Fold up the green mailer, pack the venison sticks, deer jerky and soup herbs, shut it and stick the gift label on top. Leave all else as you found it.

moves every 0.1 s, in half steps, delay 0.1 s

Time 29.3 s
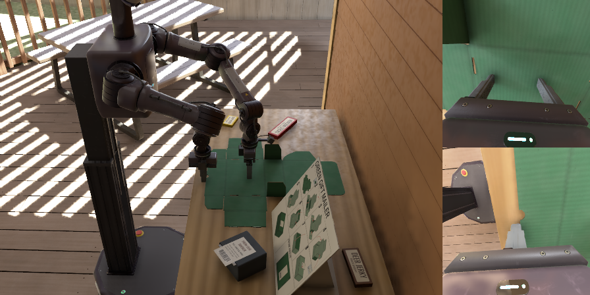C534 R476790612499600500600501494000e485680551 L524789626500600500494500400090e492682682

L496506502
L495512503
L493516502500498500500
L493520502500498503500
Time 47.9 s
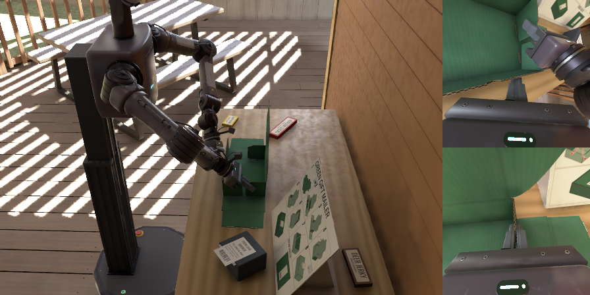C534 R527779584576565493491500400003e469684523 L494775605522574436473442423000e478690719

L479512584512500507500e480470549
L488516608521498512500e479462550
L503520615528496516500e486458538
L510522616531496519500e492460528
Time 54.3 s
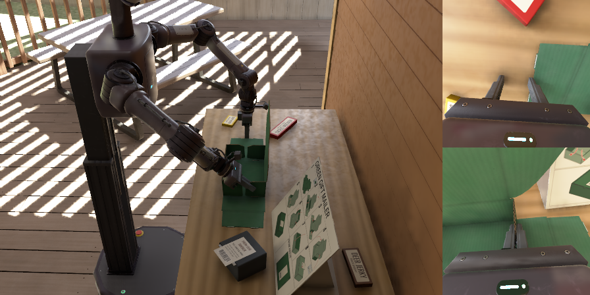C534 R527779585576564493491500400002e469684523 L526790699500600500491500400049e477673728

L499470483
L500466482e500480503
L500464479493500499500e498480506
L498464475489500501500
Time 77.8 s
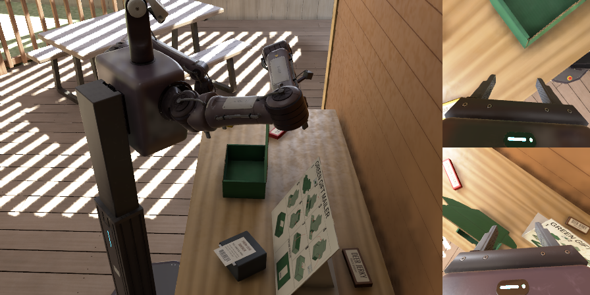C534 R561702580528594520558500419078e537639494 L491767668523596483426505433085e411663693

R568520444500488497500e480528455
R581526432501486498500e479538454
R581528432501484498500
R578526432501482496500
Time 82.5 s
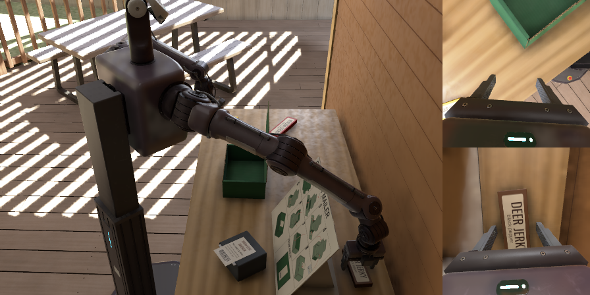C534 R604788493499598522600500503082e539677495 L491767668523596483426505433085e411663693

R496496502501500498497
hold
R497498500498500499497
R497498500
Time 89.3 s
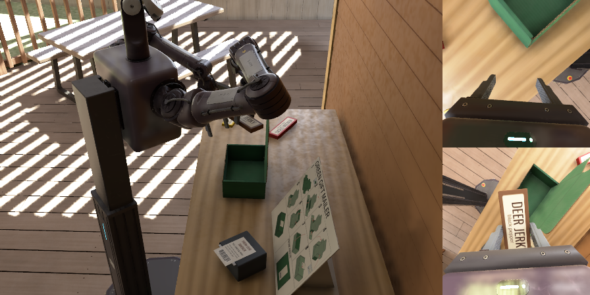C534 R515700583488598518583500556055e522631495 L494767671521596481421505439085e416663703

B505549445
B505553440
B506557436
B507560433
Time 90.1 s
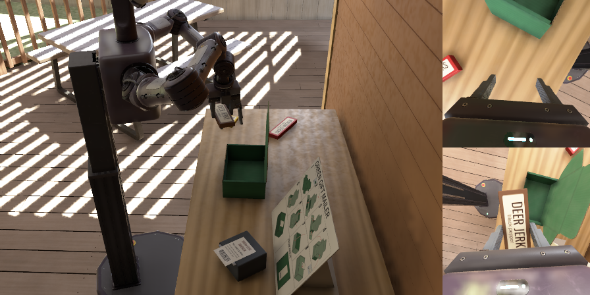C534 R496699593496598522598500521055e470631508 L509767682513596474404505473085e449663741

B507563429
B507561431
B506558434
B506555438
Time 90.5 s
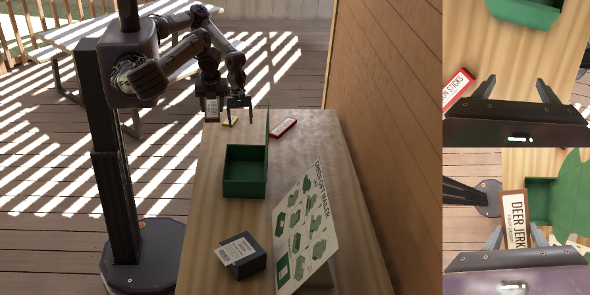C534 R487699602500598522600500499055e444631525 L519767686507596472400505495085e474663756

B505551443
B504546448
B504540454
B503534462
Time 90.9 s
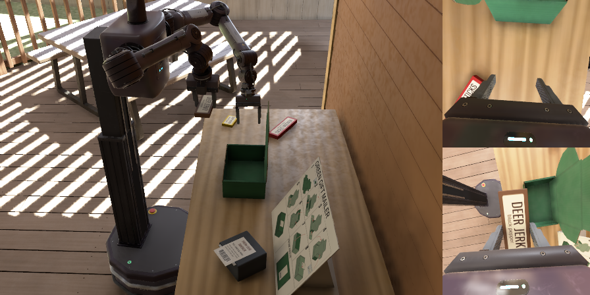C534 R482699610504598521598500481055e425631542 L528767688501596471401505513085e496663764

B502528469
B501521476
B501514484
B500506493
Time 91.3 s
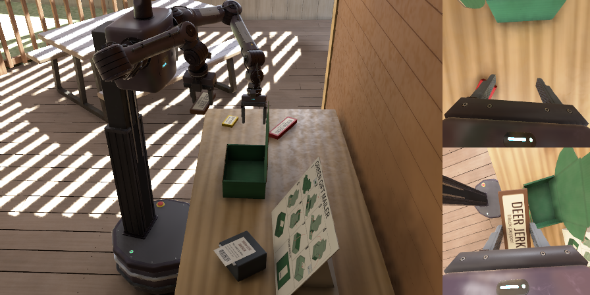C534 R480699615506598521596500471055e416631553 L534767687498596471403505523085e509663767

hold
hold
hold
hold
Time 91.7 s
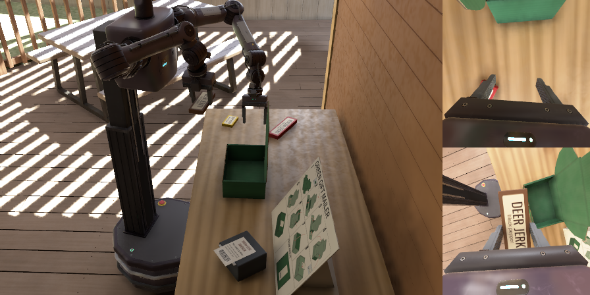C534 R479700615507598521595500470055e415631554 L534767687498596471403505524085e511663767

hold
hold
hold
hold
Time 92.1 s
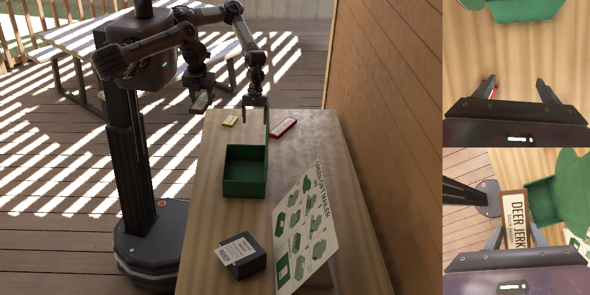C534 R479699615507598521595500470055e415631554 L534767687498596471403505524085e511663767

L533500520503512500500
L569500542504522501500
L582500551504526501500
L582502551504528501500
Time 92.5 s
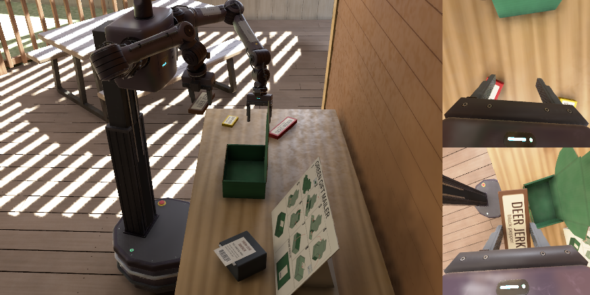C534 R479699615507598521595500470055e415631554 L541767691496596473405504532085e512662766

L580502551506528502500
L580500551507526501500
L581498550506526500500
L575500545506524500500
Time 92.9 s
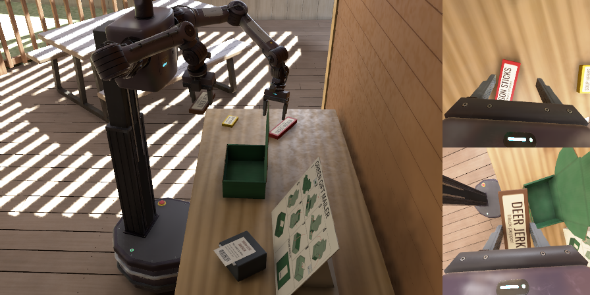C534 R479700615507598521595500470055e415631554 L560768703489597479414501551085e516661757

L545500527503514500500
hold
L497498503501500498500
hold
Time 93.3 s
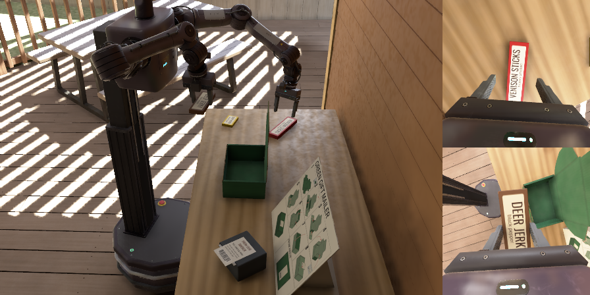C534 R479700615507598521595500470055e415631554 L571768709486597482420500561085e518662748

hold
hold
L497534503
L498566506
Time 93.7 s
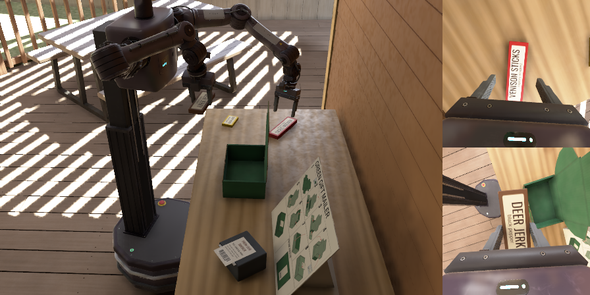C534 R479699615507598521595500470055e415631554 L570768709487598482420500561085e518662748

L495572506
L497560503
L496550502
L496540502
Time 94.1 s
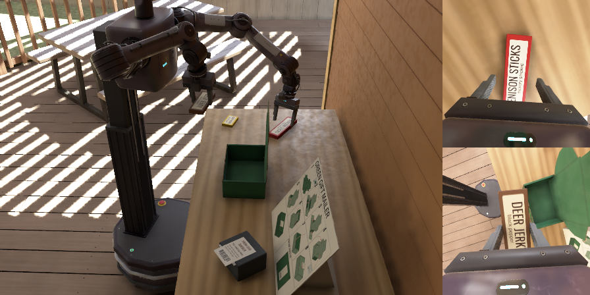C534 R479700615507598521595500470055e415631554 L571783710486597483420500561085e519672743

L496522502
hold
hold
L499498502500500500497
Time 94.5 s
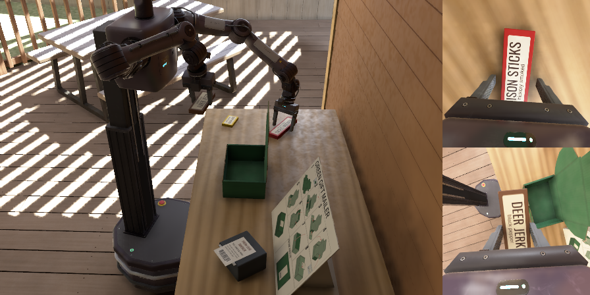C534 R479700615507598521595500470055e415631554 L570788710486597483420500561085e518676740

hold
L497498500
hold
hold
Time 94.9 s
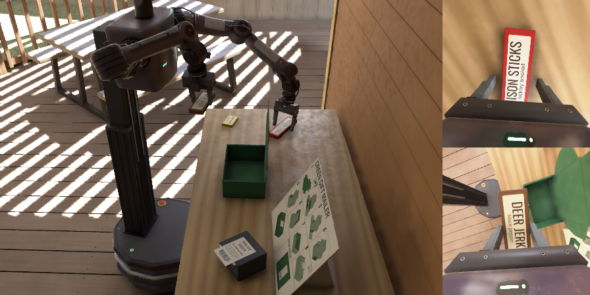C534 R479700615507598521595500470055e415631554 L571788710486597483420500561085e518676740

L496498502500500500497
hold
L497498500500500500497
hold
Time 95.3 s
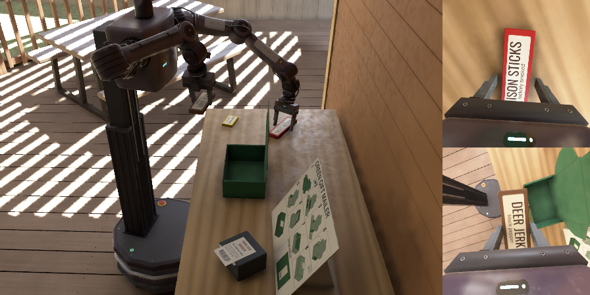C534 R479700615507598521595500470055e415631554 L570788710486597483420500561079e518676740

L496498502500500500497
L496498502
L497498500498500499497
hold
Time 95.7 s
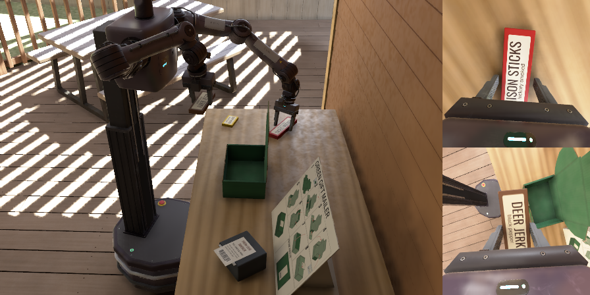C534 R479700615507598521595500470055e415631554 L570788710486597483420499561073e518676740

L496498502500500500497
hold
L497498500500500500497
hold
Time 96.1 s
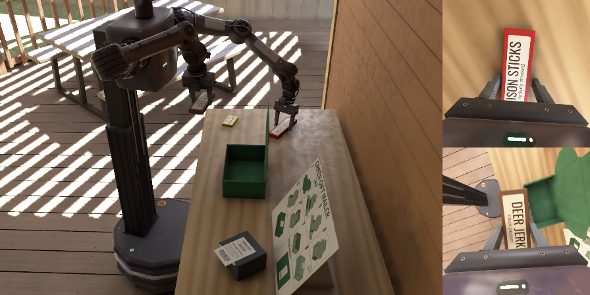C534 R479700615507598521595500470055e415631554 L570788710486597482421500561067e518676740

L497498500500500500497
hold
L496498502500500500497
hold
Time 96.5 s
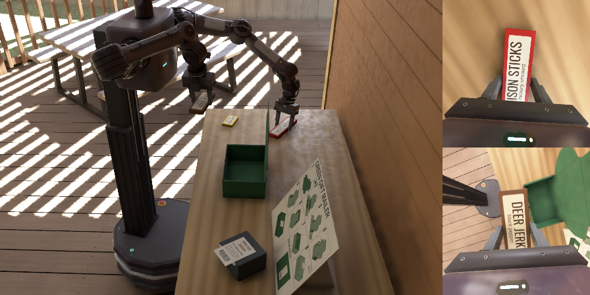C534 R479700615507598521595500470055e415631554 L571788710486597482421500561061e518676740

L496496502500500500497
hold
L497498500501500498497
hold
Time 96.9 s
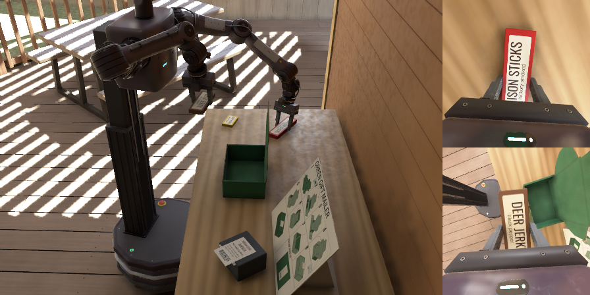C534 R479700615507598521595500470055e415631554 L570788710486597482421500561055e518676740

L497498500500500500497
L497492500500500500497
L497464500500500500497
L499432502
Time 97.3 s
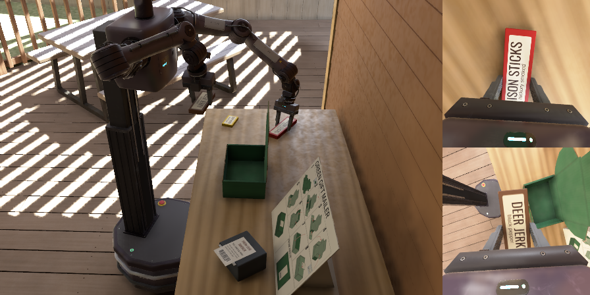C534 R479700615507598521595500470055e415631554 L570788710486598483421499561055e518676740

L496416502
L494422500500500500497
L496452502
L497484500
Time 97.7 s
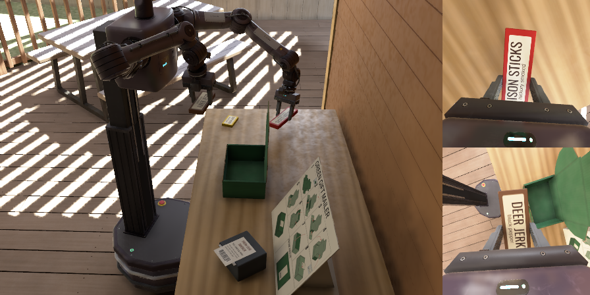C534 R479699615507598521595500470055e415631554 L570773710487598483420500561055e518665748

hold
hold
L462490471495494503500
L427480438491488505500
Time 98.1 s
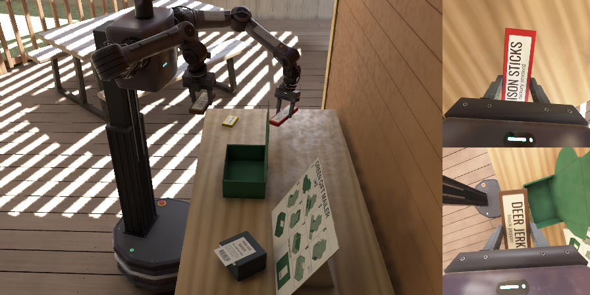C534 R479700615507598521595500470055e415631554 L571771710486598483421499561055e518664748

L414474428491486505500
L415476431493488505500
L416478432495488503500e495496519
L417480431496488505500
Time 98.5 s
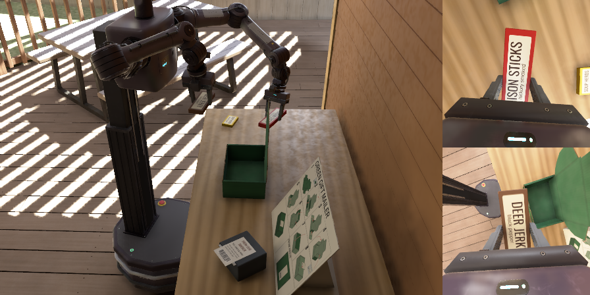C534 R479699616507598521595500470055e415631554 L554767695485596476415500553055e515663757

L420478430497486503500
L420478430500486503500
L423478427500486503500
L429478422503484503500e516504459
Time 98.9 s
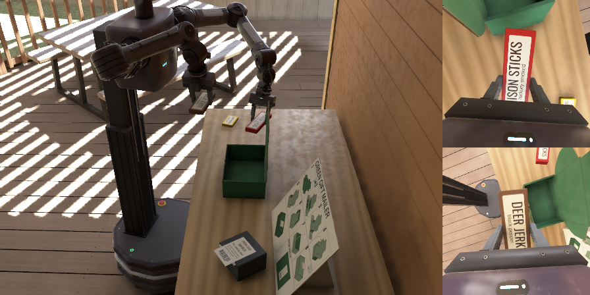C534 R479700615507598521595500470055e415631554 L536762680486595473410499544055e515664759

L440480416504482501500e522500437
L454482409506480500500
L467486402507480498500
L478494398507482498500
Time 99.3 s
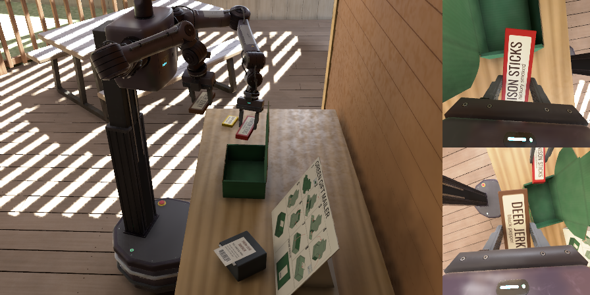C534 R479699615507598521595500470055e415630554 L524758661489596474405497531055e518664747

L488496396504484498500
L490498397503484497500e498506394
L487502398501486496500e490504387
L487506400501488496500
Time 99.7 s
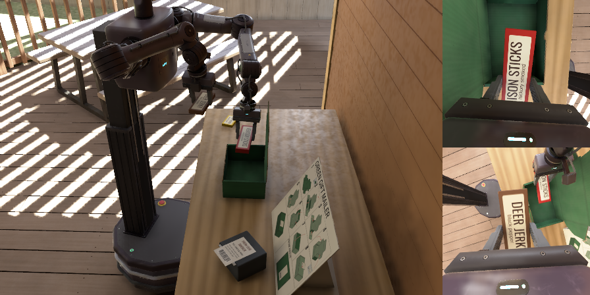C534 R479700615507598521595500470055e415631554 L520758638494597478402498518055e520667724

L485516409500490497500
L486530426498494499500
L492560457498496499500
L500584484
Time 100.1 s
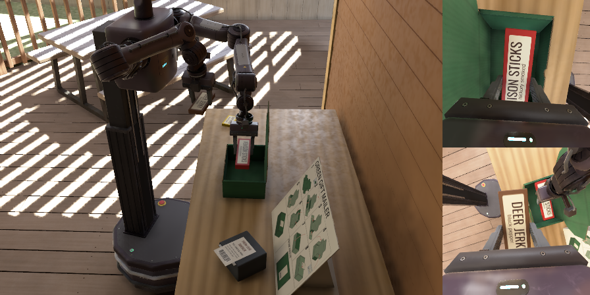C534 R479700615507598521595500470055e415631554 L517763617497598478401499510055e515670703

L504590501
L503584505
L500566506
L499546504498500499521e483524483
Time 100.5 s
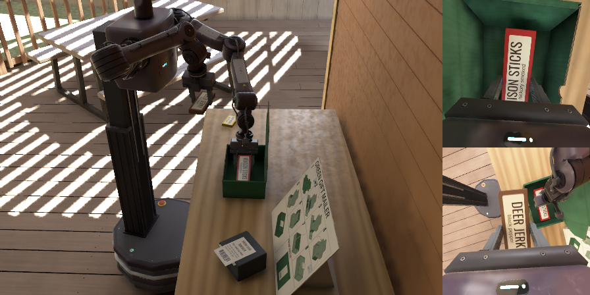C534 R479700615507598521595500470055e415631554 L518781615497597478400499509055e509681697

L500522503e490508487
L499506504
hold
hold
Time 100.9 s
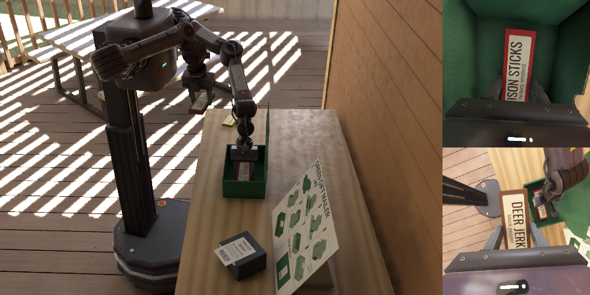C534 R479700615507598521595500470055e415631554 L518788615498597477400500509062e507684695

hold
hold
hold
hold
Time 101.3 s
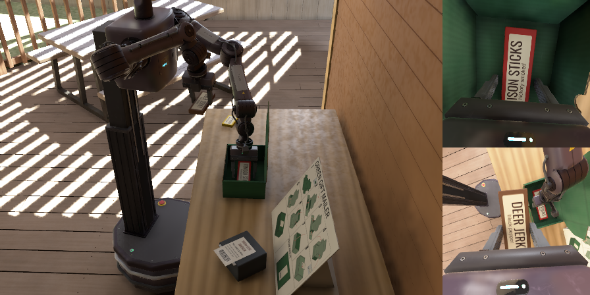C534 R479700615507598521595500470055e415631554 L518788615498597477400500509076e507684695

hold
L499498504
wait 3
L497452503
L496408505
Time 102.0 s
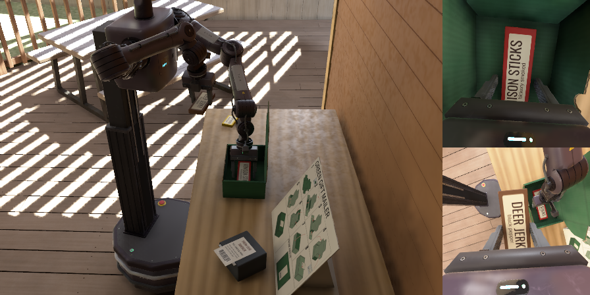C534 R479700615507598521595500470055e415631554 L518788615498597477400500509076e508684696

L496394507
R502504504 L493402512502500501509
R522536502500496500500 L492430540502502501500e525458539
R544570503500492500500 L492464572
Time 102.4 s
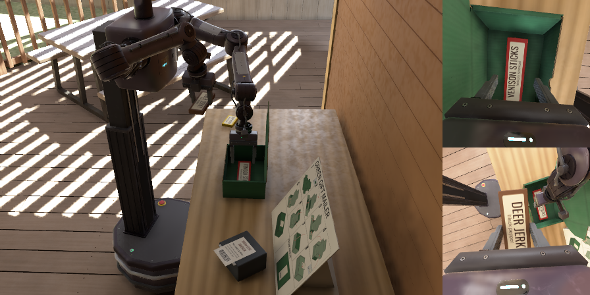C534 R479700615507598521595500470055e416631554 L517768616498597477400500509076e513674701

R554584504500492500500 L493488596500504500500
R557586504498492499500e569510511 L492496606500506500500
R554586504498492499500e569512514 L488500608502506501500
R550586503500492497500e570520517 L484500606502506501500
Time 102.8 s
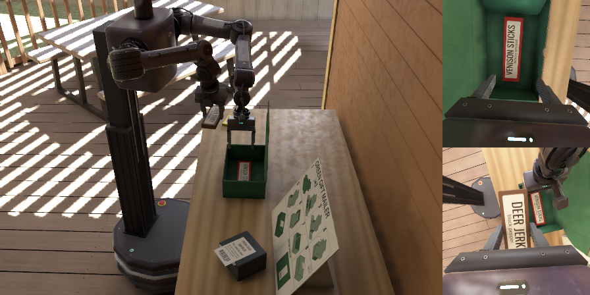C534 R490717615505598522597500476055e429633556 L516763635498597477401500512085e519670720

R551588501501492498500e570528517 L482502605500508500500
R554586501501490498500e573530525 L483502604500508500500
R554586501498490499500e572538526 L488504605502512501500
R556586502498492499500e567554525 L489506606499516502500
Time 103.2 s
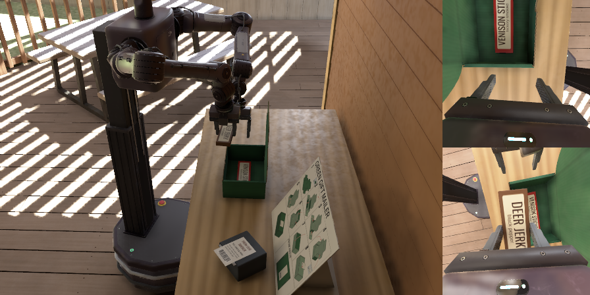C534 R502737615503597523599501483055e444638560 L512763657496597478402500517085e519668742

R556586502500492497500e560562525 L492508606499518502500
R551586501500492497500e560556535 L496510607500520500500
R536590501 L496508604500516500500
R518596500501498498500 L493506604500510500500
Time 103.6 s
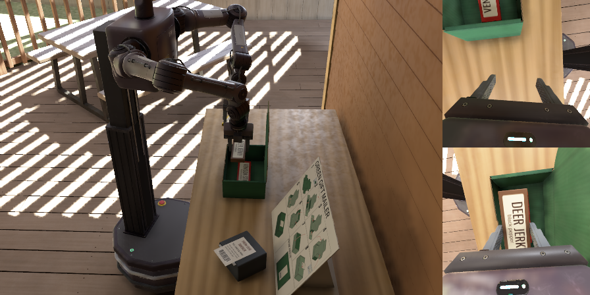C534 R514756615502597522599500489055e458649566 L511765681493597478405500531085e513666763

R508592499e526574516 L491504604501508498500
R504580498 L489506603503506500500
R498562499498500499500 L489506603502504501500
R498544499498500499521 L488506605500504500500
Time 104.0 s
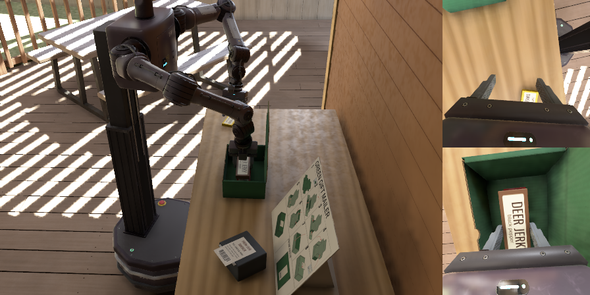C534 R518777616502597523600500490055e463663570 L510767704492597479407500537085e499664782

R499522502 L486504606
L486504598502504501500
L491502558
R500500497 L497500516501500498500
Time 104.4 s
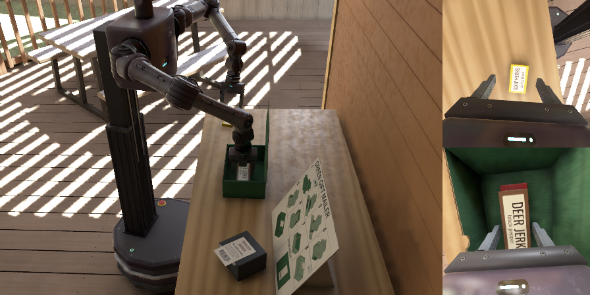C534 R518783616502597522600500491073e464667572 L507768727491597479408500539085e480663797

hold
hold
hold
hold
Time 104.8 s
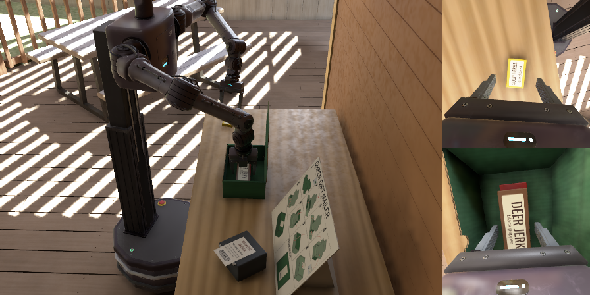C534 R518783615502597522600500490076e464667572 L507768729491597479408500539085e478663798

hold
hold
R497500497 L498498496
R497500495
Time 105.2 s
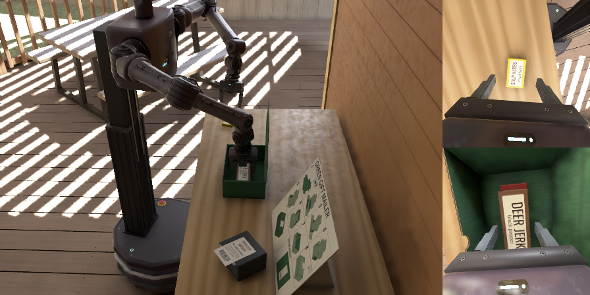C534 R518783616502597522600500490076e464667572 L507768729491597479408500539085e478663798

R495500496 L498500496
L497500497
hold
hold
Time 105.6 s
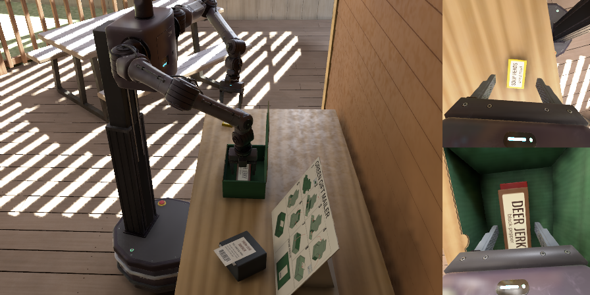C534 R518783615502597522600500490076e464667572 L507768728491597479408500539085e479663797

R496456499
R493414499500500500509
R490402494501500496500
R483416486501500493500e461450465
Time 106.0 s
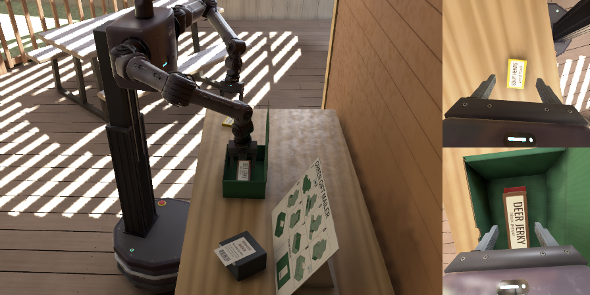C534 R517771615503597522600499490076e462662569 L507768728491597479408500539085e479663797

R476446464501502483500e438466453
R465474445503504471500e405488439
R459486437504506467500e381506434
R459486437506506465500e369522445
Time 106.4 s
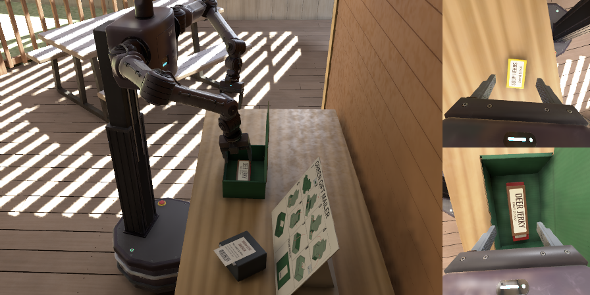C534 R511761606519595523598483488085e447655558 L507768728491597479408500539085e479663797

R461484438503506466500e359530457
R461484438503506466500e353534476
R462482437503506466500
R460484435503506466500
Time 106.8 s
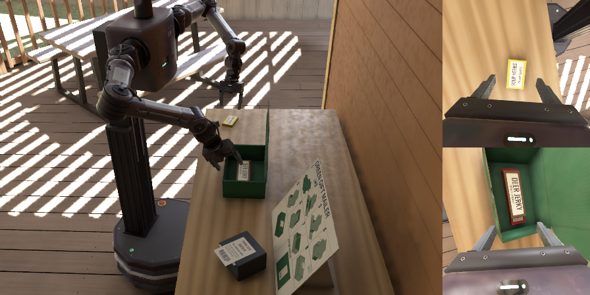C534 R503758592544586524590459483085e415661548 L507768728491597479408500539085e479663797

R459482437503506466500
R461482438504506464500
R459482440504506464500
R461482441503504469500
